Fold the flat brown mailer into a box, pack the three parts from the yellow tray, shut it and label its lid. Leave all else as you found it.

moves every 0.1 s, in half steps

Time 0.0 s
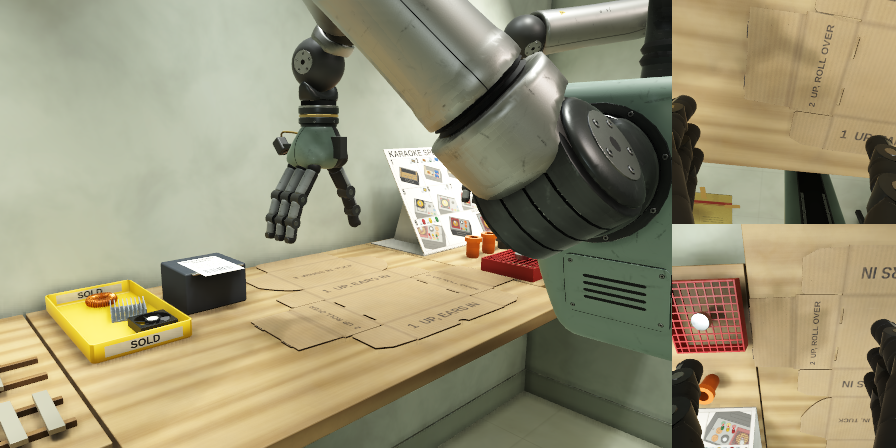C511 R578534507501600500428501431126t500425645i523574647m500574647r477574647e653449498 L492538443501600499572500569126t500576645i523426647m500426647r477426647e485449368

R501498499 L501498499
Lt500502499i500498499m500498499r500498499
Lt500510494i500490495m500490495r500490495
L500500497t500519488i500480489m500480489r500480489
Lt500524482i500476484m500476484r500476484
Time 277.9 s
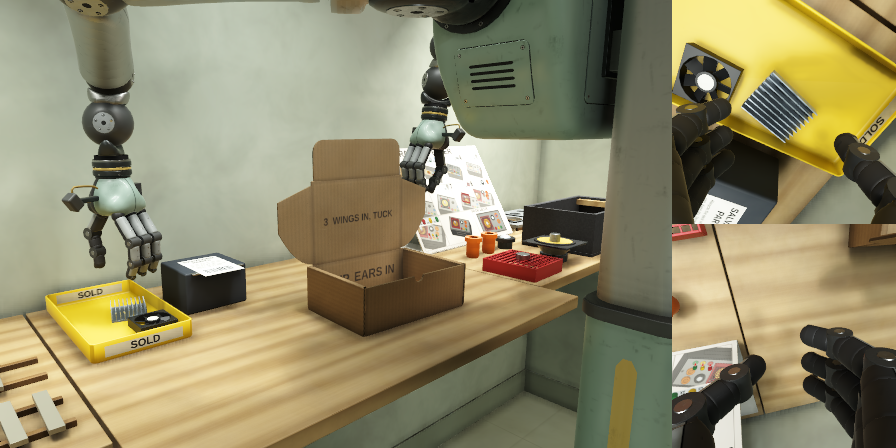C511 R548534544487599491421485440027t500476645i523521646m500521646r477522647e628439550 L407558460500600500409500541080t500550645i523452647m500452647r477452647e434458397

L492504494500582500500
L492508494500586503500
L492512497501578501500e502492514
L496508496500548500500
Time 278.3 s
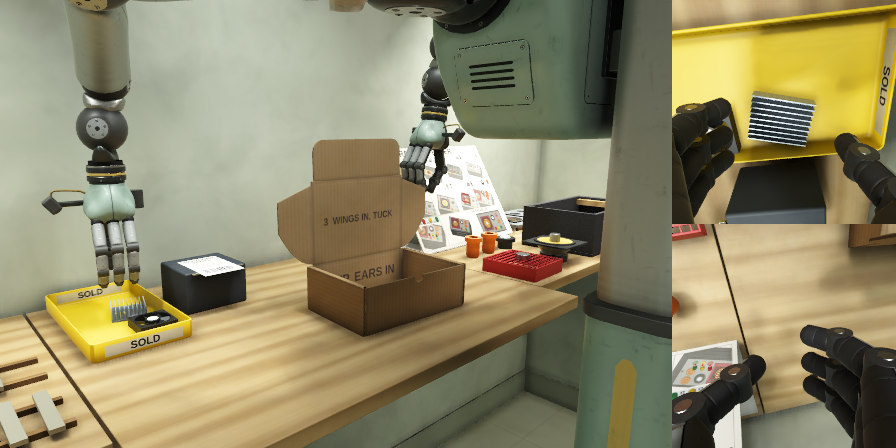C511 R548534544487599491421485440027t500476645i523521646m500521646r477522647e628439550 L404561459500600500453500588081t500550645i523452647m500452647r477452647e434456398

hold
L501498499
hold
L501498499500494500500t500498500i500502500m500502500r500502500
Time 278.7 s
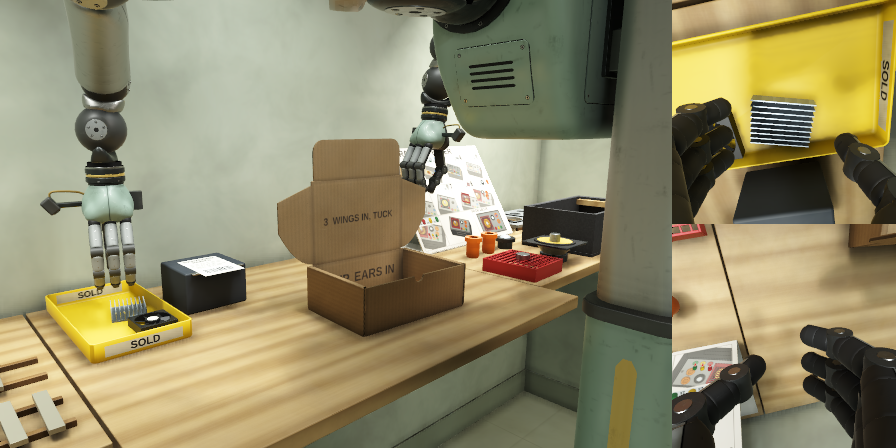C511 R548534544487599491421485440027t500476645i523521646m500521646r477522647e628439550 L404561459500600500455500589081t500550645i523452647m500452647r477452647e434456399

L506492500500466500500t500497500i500501500m500501500r500501500
L508486500500434500500t500489500i500505500m500505500r500505500
L508486500500418500500t500498500i500502500m500502500r500502500
L510490502500418500500t500494500i500504500m500504500r500504500
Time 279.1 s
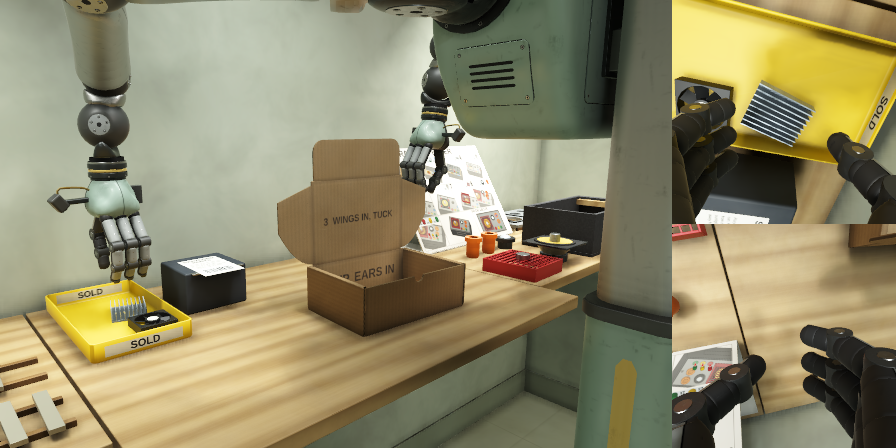C511 R548534544487599491421485440027t500476645i523521646m500521646r477522647e628439550 L405559460500600500419500559072t500544645i523455647m500455647r477455647e434457397

L510494502500416500500t500503500i500501500m500501500r500500499
L510496502500416500500r500499500
L513500502501416499500i500499500m500499500r500499500e500508503
L513502502501416499500
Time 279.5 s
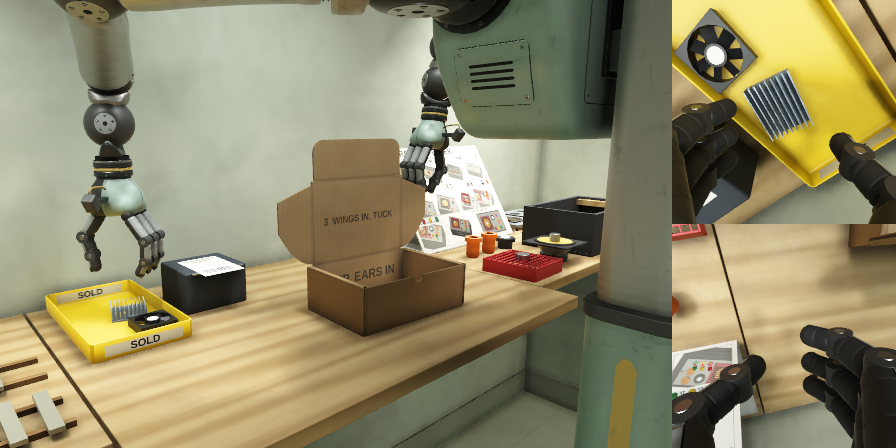C511 R548534544487599491421485440027t500476645i523521646m500521646r477522647e628439550 L407559460500600500400500501073t500546645i523456647m500456647r477455646e434459397

L513508502500416500500
L513514502500422500500
L508510503500454500500
L503502500500484500500
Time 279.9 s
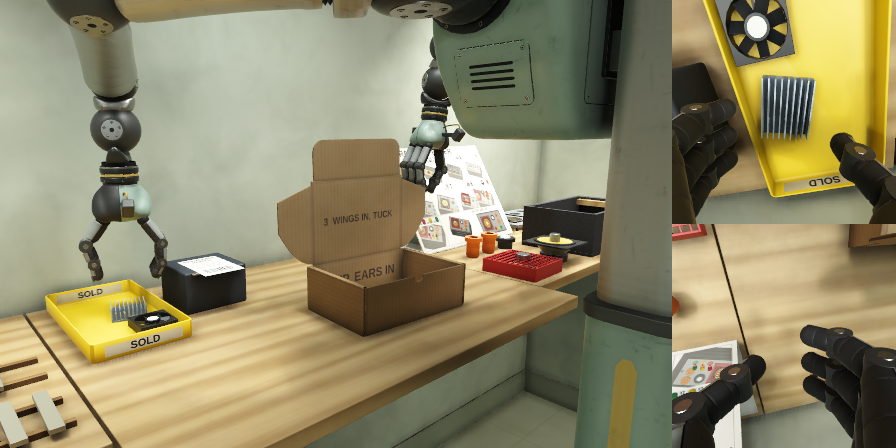C511 R548534544487599491421485440027t500476645i523521646m500521646r477522647e628439550 L409561461500600500410500457074t500546645i523455647m500455647r477455646e434462397

hold
hold
L500492497500534500500t500502500i500498500m500498500r500498500
L496486496500570500500t500504500i500496500m500496500r500497500
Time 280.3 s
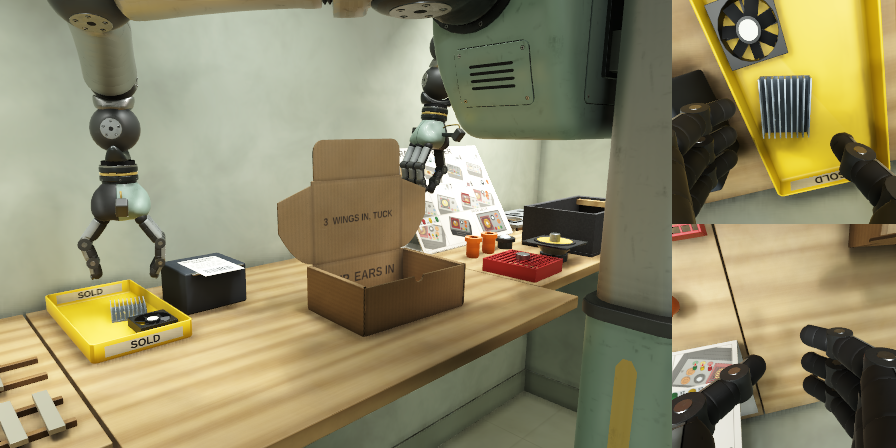C511 R548534544487599491421485440027t500476645i523521646m500521646r477522647e628439550 L409560461500600500404500473075t500547645i523454647m500454647r477454646e434462397

L493486495500582500500i500497500r500497500
L493488495500584500500m500498500
L494492497501584501500t500501500e500480508
Re496502501 L493494495501584501500
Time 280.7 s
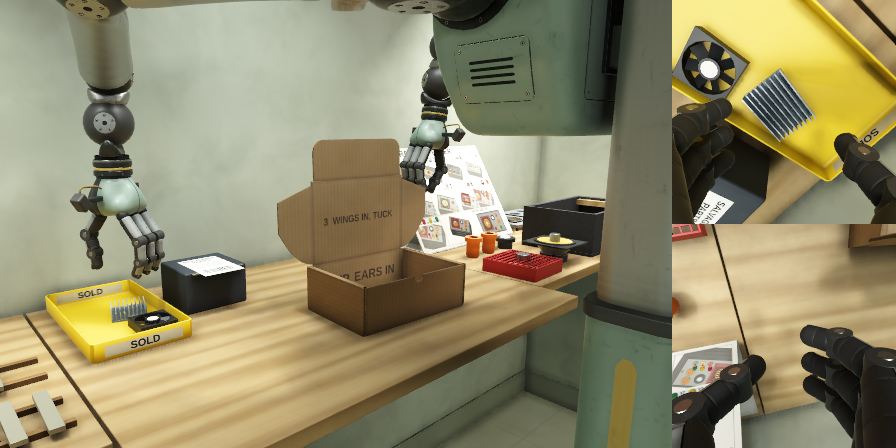C511 R548534544487599491421484440027t500476645i523521646m500521646r477522647e627438550 L407558460500600501406500535080t500550645i523452647m500452647r477452646e434458397

L492500494499584501500e499486514
L490506492499584501500
L490504498500584500500
L493514493500578500500
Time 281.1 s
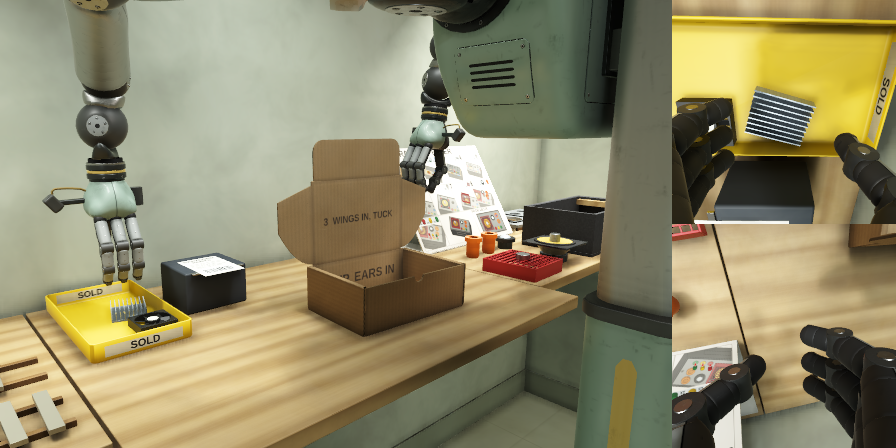C511 R548534544487599491421485440027t500476645i523521646m500521646r477522647e628439550 L405560459501600500445500583080t500550645i523452647m500452647r477452646e434456398

L496510496501548501500
hold
L501498499500502500500
hold
